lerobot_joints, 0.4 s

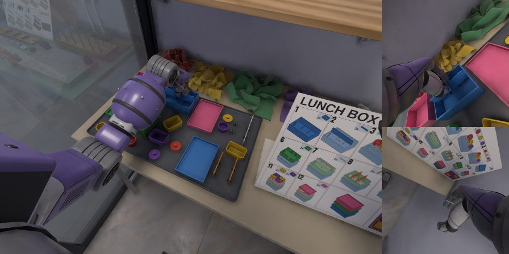R joints -12 147 23 132 114 -79 71, 261 -273 281, -79 -26 -55, 60 -48 -64, 46, tips 15 16 124, 21 78 125, 4 78 125, -12 79 122. L joints 46 19 -9 84 11 -66 -2, 603 286 65, 7 20 -98, -99 10 -6, 0, tips 16 -40 124, 24 -53 125, 7 -52 125, -10 -43 56. Torso joints 468. Base. Head 24 54. Camera 136 30 566, 54 24 -81, 41 -91 0
{"right_j1.pos": -12.3, "right_j2.pos": 146.6, "right_j3.pos": 22.7, "right_j4.pos": 131.9, "right_j5.pos": 114.0, "right_j6.pos": -78.5, "right_j7.pos": 70.9, "right_grip.pos": 48, "right_thumb_x.pos": 15.1, "right_thumb_y.pos": 16.4, "right_thumb_z.pos": 123.8, "right_index_x.pos": 21.0, "right_index_y.pos": 77.6, "right_index_z.pos": 125.4, "right_middle_x.pos": 4.1, "right_middle_y.pos": 77.7, "right_middle_z.pos": 125.0, "right_ring_x.pos": -12.4, "right_ring_y.pos": 78.6, "right_ring_z.pos": 121.8, "left_j1.pos": 46.3, "left_j2.pos": 19.5, "left_j3.pos": -8.6, "left_j4.pos": 84.0, "left_j5.pos": 11.3, "left_j6.pos": -65.7, "left_j7.pos": -2.2, "left_grip.pos": 0, "left_thumb_x.pos": 15.7, "left_thumb_y.pos": -39.8, "left_thumb_z.pos": 123.7, "left_index_x.pos": 23.7, "left_index_y.pos": -52.8, "left_index_z.pos": 125.0, "left_middle_x.pos": 6.6, "left_middle_y.pos": -51.7, "left_middle_z.pos": 125.3, "left_ring_x.pos": -10.1, "left_ring_y.pos": -42.7, "left_ring_z.pos": 55.7, "t1.pos": 467.5, "forward.pos": 0.0, "left.pos": 0.0, "turn_left.pos": 0.0, "pan.pos": 24.0, "tilt.pos": 54.0}

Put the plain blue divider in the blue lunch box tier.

{"right_j1.pos": -12.3, "right_j2.pos": 146.6, "right_j3.pos": 22.7, "right_j4.pos": 132.0, "right_j5.pos": 114.0, "right_j6.pos": -78.5, "right_j7.pos": 70.9, "right_grip.pos": 48, "right_thumb_x.pos": 15.0, "right_thumb_y.pos": 16.7, "right_thumb_z.pos": 124.3, "right_index_x.pos": 20.9, "right_index_y.pos": 77.8, "right_index_z.pos": 125.4, "right_middle_x.pos": 4.0, "right_middle_y.pos": 77.6, "right_middle_z.pos": 125.1, "right_ring_x.pos": -12.5, "right_ring_y.pos": 78.7, "right_ring_z.pos": 121.7, "left_j1.pos": 45.1, "left_j2.pos": 19.4, "left_j3.pos": -8.3, "left_j4.pos": 84.1, "left_j5.pos": 11.1, "left_j6.pos": -63.6, "left_j7.pos": -2.0, "left_grip.pos": 0, "left_thumb_x.pos": 17.2, "left_thumb_y.pos": -54.8, "left_thumb_z.pos": 117.5, "left_index_x.pos": 21.7, "left_index_y.pos": -46.8, "left_index_z.pos": 121.6, "left_middle_x.pos": 5.6, "left_middle_y.pos": -43.5, "left_middle_z.pos": 121.1, "left_ring_x.pos": -10.1, "left_ring_y.pos": -42.3, "left_ring_z.pos": 56.1, "t1.pos": 467.5, "forward.pos": -0.1, "left.pos": 0.3, "turn_left.pos": 0.0, "pan.pos": 24.0, "tilt.pos": 54.0}
